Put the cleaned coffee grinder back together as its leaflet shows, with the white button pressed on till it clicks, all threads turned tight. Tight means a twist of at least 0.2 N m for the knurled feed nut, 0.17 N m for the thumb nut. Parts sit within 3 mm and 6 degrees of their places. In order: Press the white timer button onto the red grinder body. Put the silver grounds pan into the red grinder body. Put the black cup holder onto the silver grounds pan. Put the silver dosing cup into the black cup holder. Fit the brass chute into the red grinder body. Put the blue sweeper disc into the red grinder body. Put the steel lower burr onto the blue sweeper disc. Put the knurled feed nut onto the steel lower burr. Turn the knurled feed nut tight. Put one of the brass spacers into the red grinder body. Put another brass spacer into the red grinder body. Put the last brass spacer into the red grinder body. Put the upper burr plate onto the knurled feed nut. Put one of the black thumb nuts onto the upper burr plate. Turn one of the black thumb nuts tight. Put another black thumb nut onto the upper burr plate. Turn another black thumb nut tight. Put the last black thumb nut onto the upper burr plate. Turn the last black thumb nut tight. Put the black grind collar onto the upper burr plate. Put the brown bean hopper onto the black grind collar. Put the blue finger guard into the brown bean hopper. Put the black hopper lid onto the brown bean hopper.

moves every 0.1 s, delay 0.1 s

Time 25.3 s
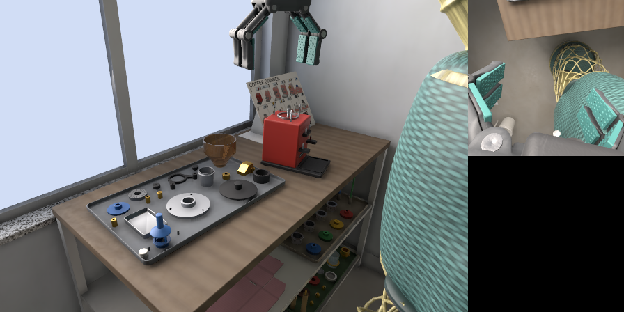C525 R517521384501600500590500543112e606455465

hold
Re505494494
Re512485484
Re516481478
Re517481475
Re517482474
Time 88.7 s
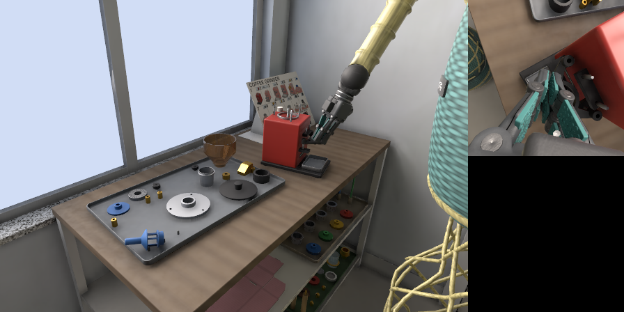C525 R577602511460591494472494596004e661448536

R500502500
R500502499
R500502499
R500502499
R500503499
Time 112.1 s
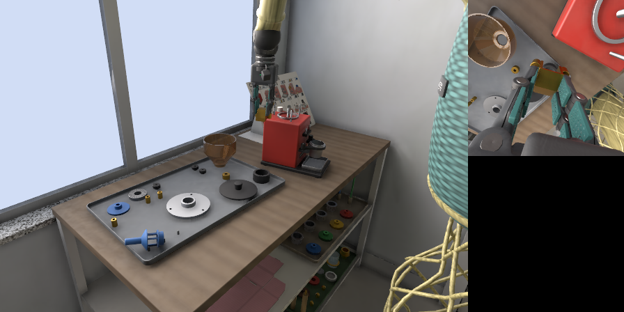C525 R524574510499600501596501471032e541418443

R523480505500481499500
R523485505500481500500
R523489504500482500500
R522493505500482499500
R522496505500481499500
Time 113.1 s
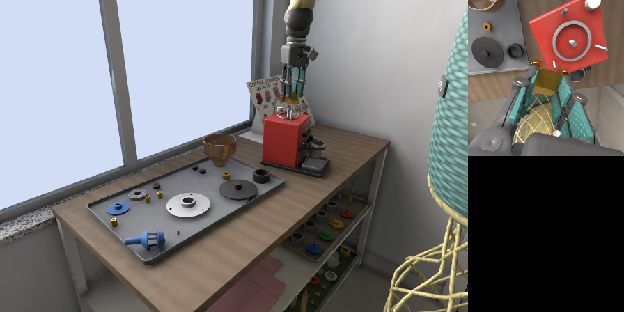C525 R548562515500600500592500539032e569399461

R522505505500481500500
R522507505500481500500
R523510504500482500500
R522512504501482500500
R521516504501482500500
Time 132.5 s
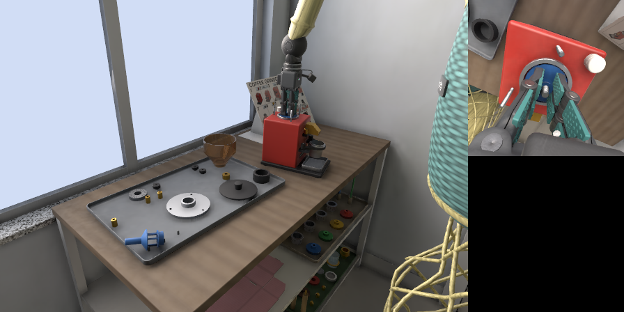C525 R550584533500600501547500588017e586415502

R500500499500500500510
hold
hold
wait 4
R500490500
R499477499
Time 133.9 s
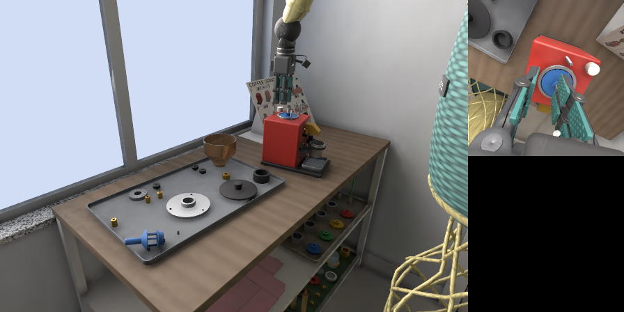C525 R540570528500600501547500588033e586407492

R453506475500500500506
R454514476
R454519476500500500505
R454522477
R455523477500501501505
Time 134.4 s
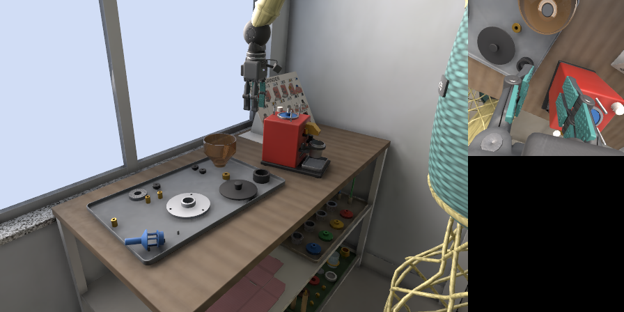C525 R514575514500600501548499588050e566413482

R456523477
R456522477500500501504
R456522477
R455523477500500501506
R455523477
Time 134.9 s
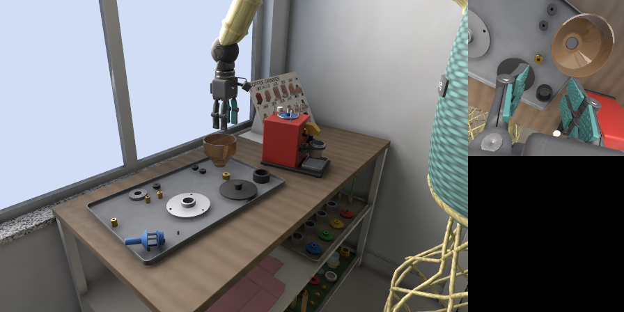C525 R491586503500600501548499588059e546427474

R456523478
R456523478
R456523477
R456523478
R456523478500500500503
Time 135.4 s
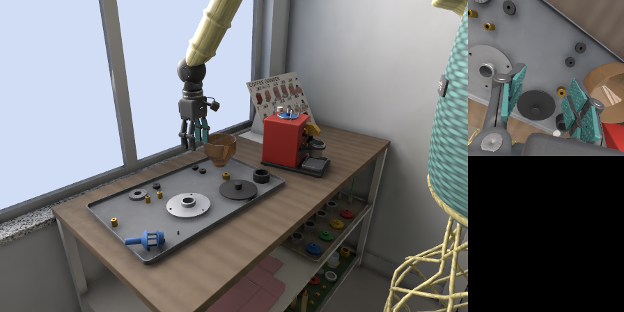C525 R464600489500600500548500588065e530445464

R455523478
R455524477
R456524478
R456523478
R456523478
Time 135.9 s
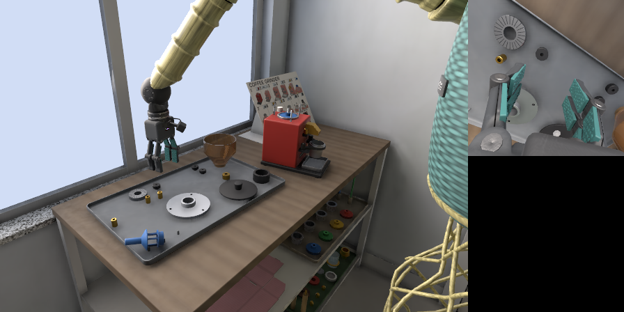C525 R442612477501600500548500588068e518467454

R457524479
R466523484
R479522490
R491515497
R498506500
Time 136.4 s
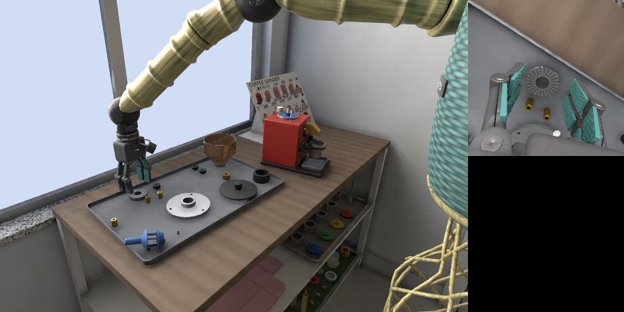C525 R420626466501600500548500588068e512494447

hold
hold
hold
R502501500
R504502498
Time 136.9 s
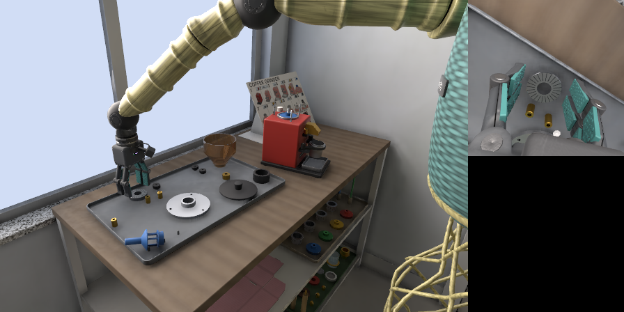C525 R420628465500600500548500588068e512496446

R505502497
R504502497
R503503498
R503504499
R502505499
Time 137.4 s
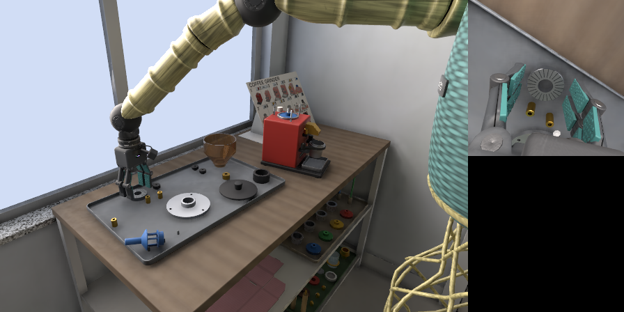C525 R422629464500600500548500588068e512494446

R501505499
R500505500
R500504500
hold
R500501500
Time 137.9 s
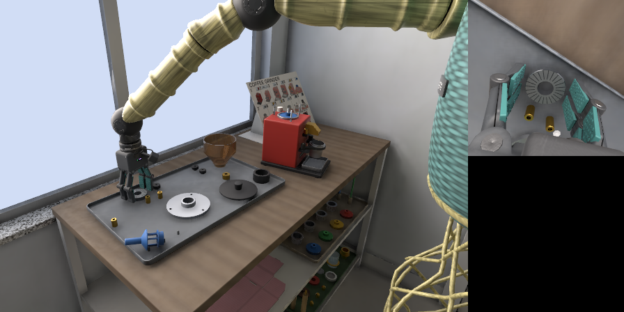C525 R422632464500600500548500588068e512496446

R500500500500501500478
hold
hold
hold
hold
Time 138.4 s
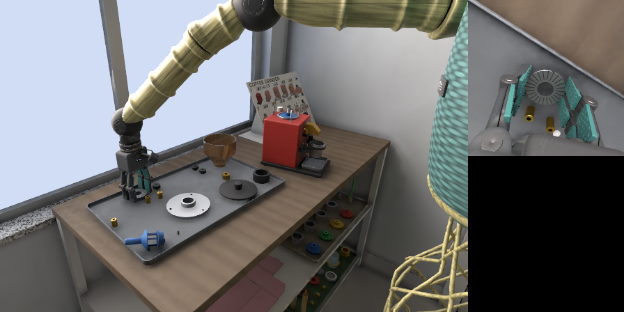C525 R422632464500600500549500587053e512497446

hold
R502490501500500500490
R506479503
R518471510
R532469516500501500500
R540469521500502500500
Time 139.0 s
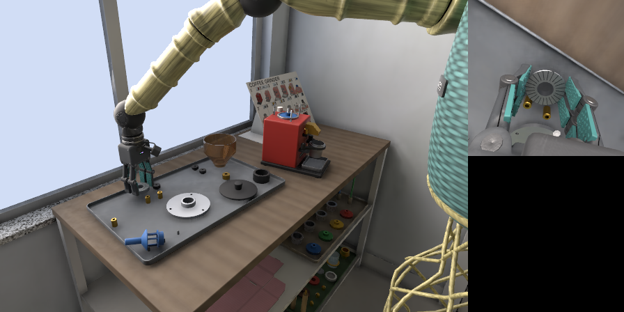C525 R426625466500600500549500587053e513486447

R543472523500503499500
R544475523499503499500
R544475523499502499500
R544474523500502499500
R544475523500503499500
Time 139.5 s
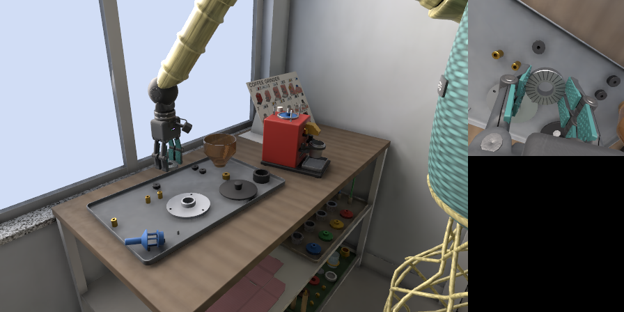C525 R446612477499600500553500585053e521459456

R544475523500503499500
R544475523499503499500
R544475523499503499500
R544476524500502499500
R544475524500502499500
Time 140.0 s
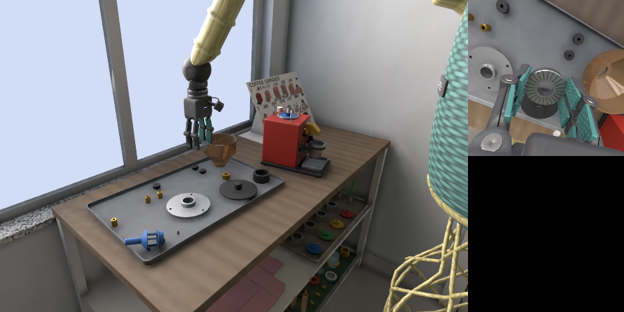C525 R473597491499600500557500582053e534439466

R544475523500503499500
R543475523500503499500
R543476523500503499500
R544476523
R544476523500502499500
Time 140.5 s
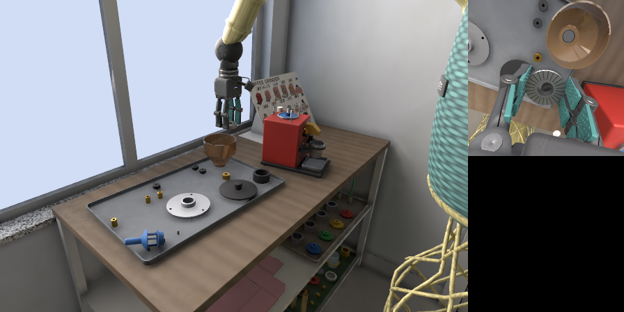C525 R496584505500600500561500579053e550422474

R544475524500503499500
R544476524500503500500
R544478523500503500500
R545481524500503499500
R546487525500503499500
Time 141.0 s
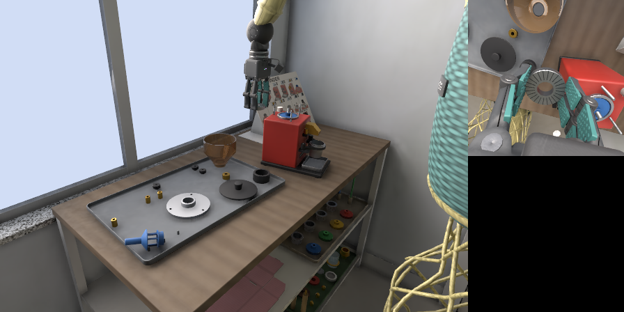C525 R521571517499600500565500576053e570409482

R547494526500503499500
R546506525
R542516523500502499500
R529522516
R515521509
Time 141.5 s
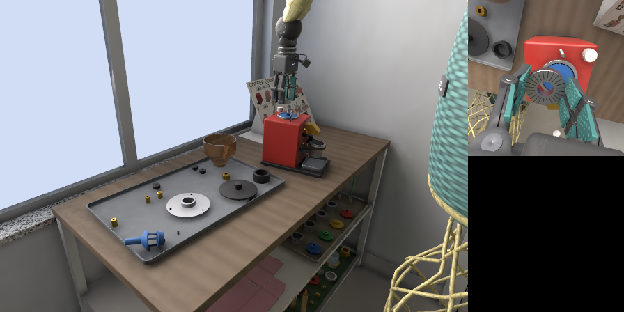C525 R546572531500600500568500573053e585407492

R506512502
R501503499
hold
hold
hold
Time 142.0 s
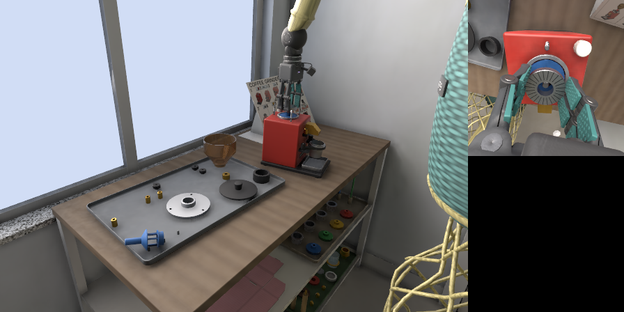C525 R550578533501600500569500573053e585411497

R499501500
R500503500
R500504499
R500505499
R500505499
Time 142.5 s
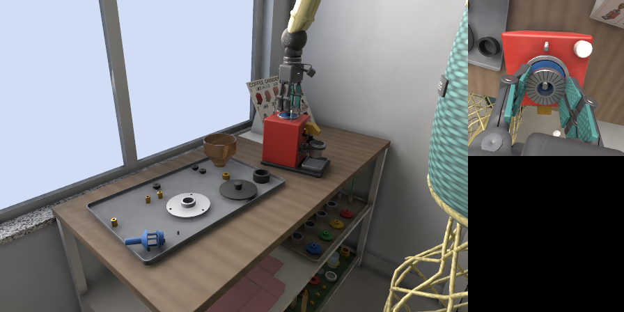C525 R550579534501600500569500573053e584412497

R500504500
R500503500
R500504499
R500504499
R500504499
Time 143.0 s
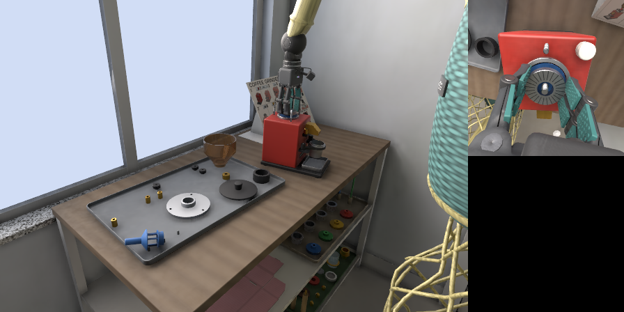C525 R550582534501600500569500573053e583414499

R500504499
R500504499
hold
R500499500
hold
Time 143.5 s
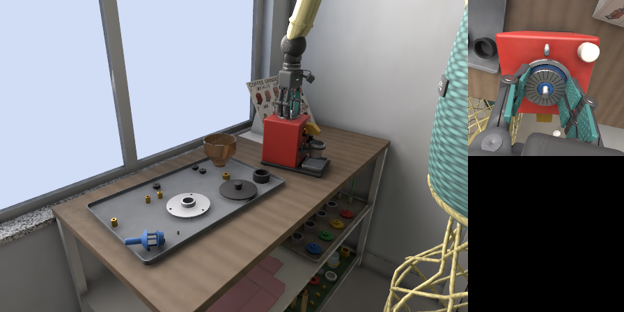C525 R550584533501600500569499573053e582415499

hold
hold
hold
R500499499
R500499499500500500510
R500499499500500501509
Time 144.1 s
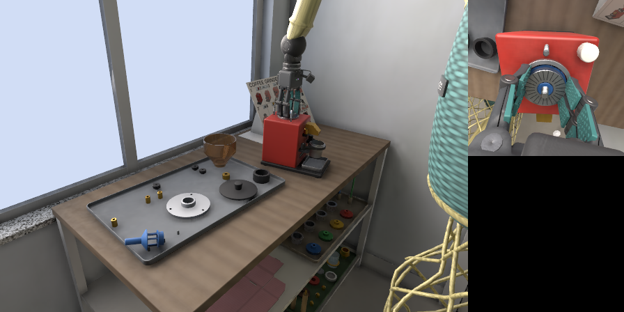C525 R550584534501600500569500573053e582415499

hold
R500500500500500500500
R500493500
R500480499
R492470493500500500497
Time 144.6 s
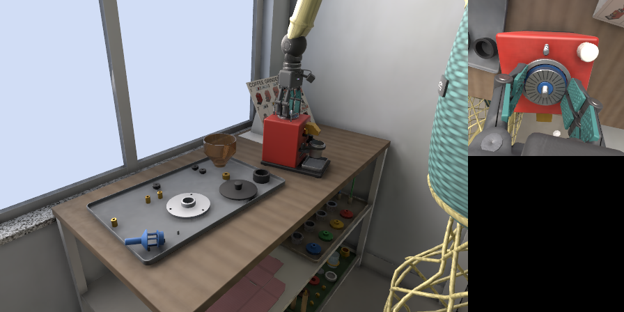C525 R550583534500600500569500573062e583414499

R478467484
R465474476500501500493
R457485472
R455498471500501499493
R456511472
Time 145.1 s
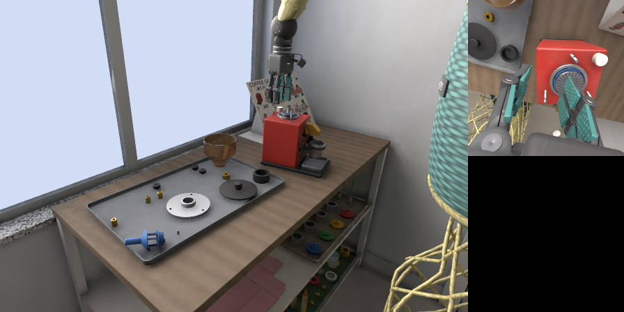C525 R536569524500600500569500572052e579406486

R459521473500500500494
R461528475
R464533476500501501500
R465536477
R467538478
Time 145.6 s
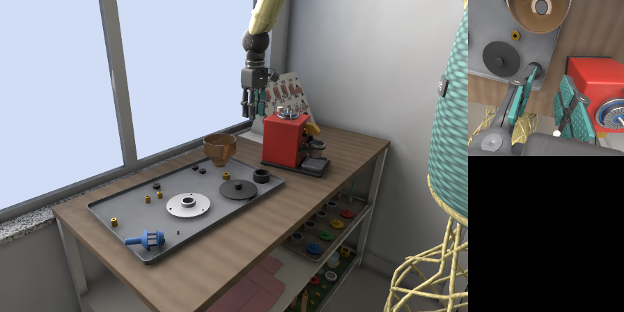C525 R516579511501600500570499572038e558416477

R469539479
R471541481
R473544483500501501500
R479548487
R486552491
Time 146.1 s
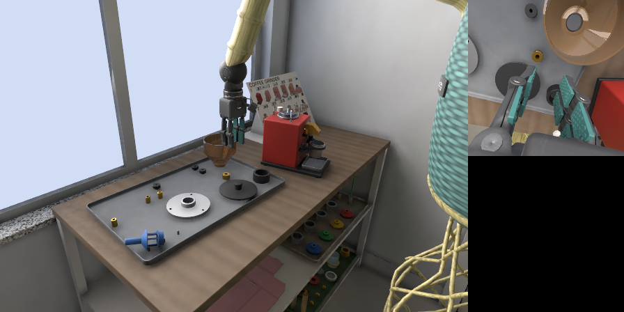C525 R497603498501600500571499571038e539436472

R492548495
R497538498
R499523500
R500509500
hold
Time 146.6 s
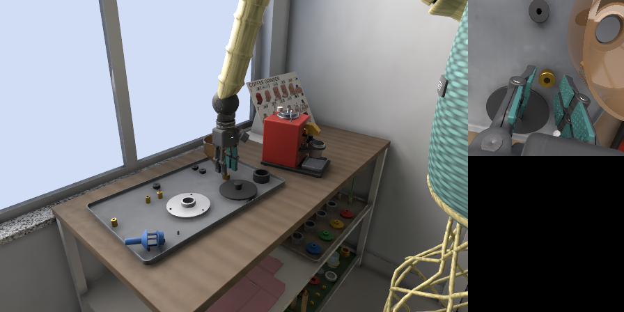C525 R492626495501600500571500570038e530455474

R501500500
hold
hold
hold
R500501501500503500500
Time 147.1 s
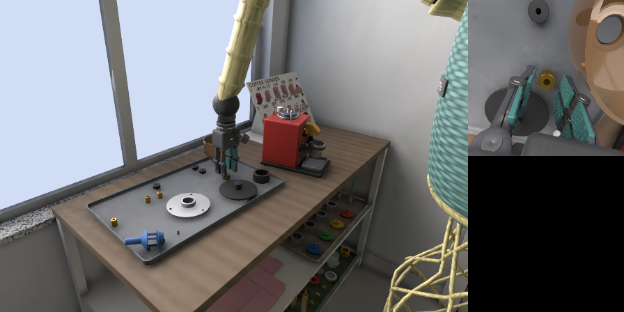C525 R492626496500600500571500570038e530456474

R500503501500505500500
R499504501500505500500
R499504501
R500505500500501500500
R500505500
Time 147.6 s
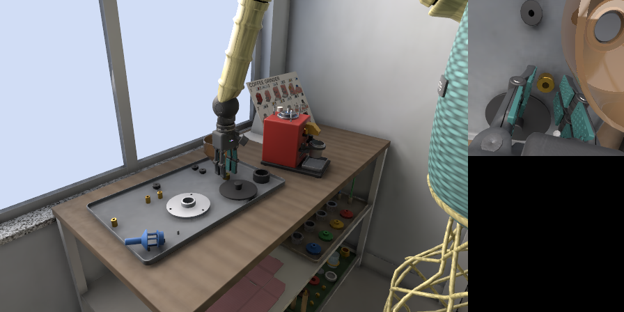C525 R492628496500600500575500566038e529458474

R500505500
R500505499
R500505499
R500504500
R501502500
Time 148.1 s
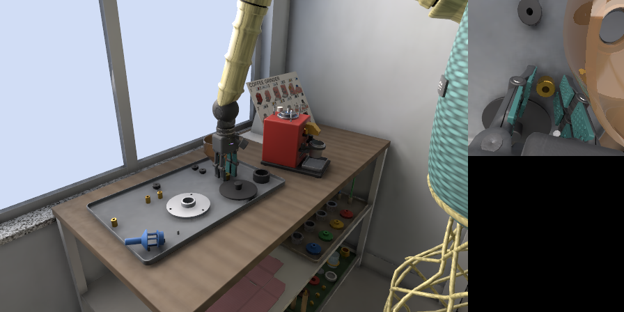C525 R492631496500600500576500566038e528460474

hold
hold
R500500500500500500476
hold
hold
hold
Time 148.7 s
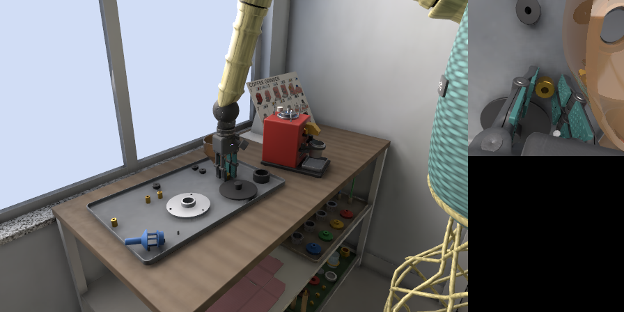C525 R492632496500600500576500566022e528461475

hold
hold
R500500500500500500490
hold
hold
hold
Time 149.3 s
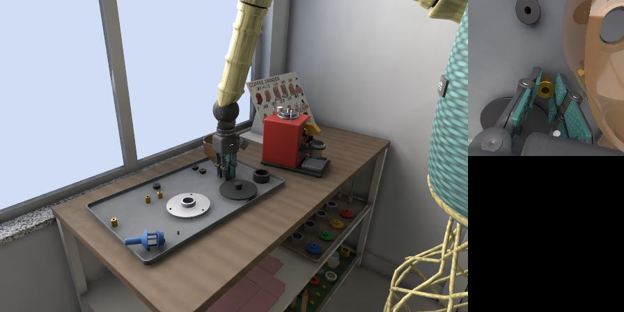C525 R492632496500600500576500566022e528461475

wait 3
R500489500
R501477500
R504462501
R507452503
R511448507
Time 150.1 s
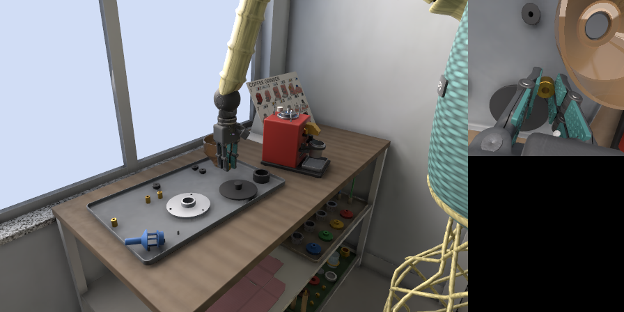C525 R493620497500600500576500566022e531452474

R516450510
R522453514
R527455517
R530459519
R533462521
